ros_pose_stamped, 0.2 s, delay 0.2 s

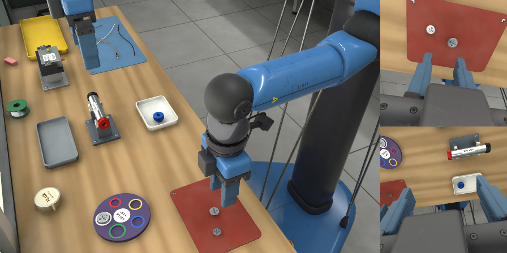R 591 -25 278, 0 0 -100, 0 -100 0, 94. L 429 265 83, -1 1 -100, 0 -100 -1, 34. Camera 666 656 649, -30 -69 -66, -91 41 -1
right_pose: {position: {x: 0.5908, y: -0.0248, z: 0.2784}, orientation: {x: 1.000, y: 0.000, z: 0.000, w: 0.000}}
right_gripper: {position: 0.0940}
left_pose: {position: {x: 0.4293, y: 0.2653, z: 0.0825}, orientation: {x: -1.000, y: 0.000, z: 0.004, w: 0.003}}
left_gripper: {position: 0.0343}

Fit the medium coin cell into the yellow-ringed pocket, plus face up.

right_pose: {position: {x: 0.5908, y: -0.0250, z: 0.2783}, orientation: {x: 1.000, y: 0.000, z: 0.000, w: 0.000}}
left_pose: {position: {x: 0.4371, y: 0.2497, z: 0.0326}, orientation: {x: -1.000, y: 0.000, z: 0.000, w: 0.001}}
